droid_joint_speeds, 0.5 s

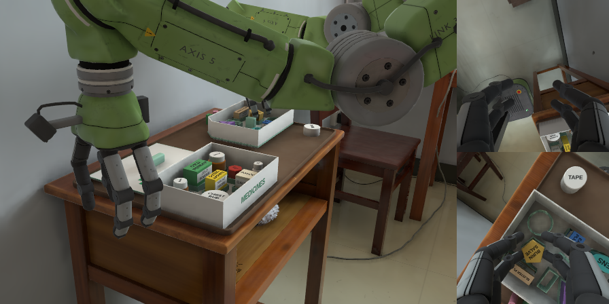R joints 8 23 20 52 117 133 -6, 541 -324 53, -20 -21 -96, -59 81 -5, 26, tips 18 -21 147, 18 21 146, -18 23 147, -18 -23 147. L joints 34 -22 64 72 119 149 -114, 390 402 130, 0 0 -100, 94 -34 0, 64, tips 18 40 147, 18 -40 147, -18 -40 146, -18 40 146. Torso joints 702. Base. Camera 30 767 405, 45 -81 -37, -87 -49 2

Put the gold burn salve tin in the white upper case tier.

[0.00, 0.01, -0.03, -0.01, 0.02, -0.04, 0.03, 0.66, 0.000, -0.016, 0.000, 0.000, 0.016, 0.000, 0.000, 0.020, 0.001, 0.000, -0.020, 0.001, 0.00, 0.00, 0.00, 0.00, 0.00, 0.00, 0.00, 0.49, 0.000, 0.000, 0.000, 0.000, 0.000, 0.000, 0.000, 0.000, 0.000, 0.000, 0.000, 0.000, 0.000, 0.000, 0.000, 0.000]
